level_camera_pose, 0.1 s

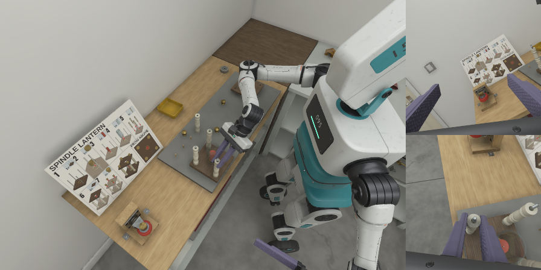R 73 853 467, -45 83 -33, -58 0 81, 23. L 135 697 82, -83 7 55, 53 40 75, 128. Base. Camera 1012, 1 82 58, 100 -2 0
R518713367455583467442500581023 L534674270417507555553540575128 B500500500

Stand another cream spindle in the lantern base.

R518714367455583467442500581040
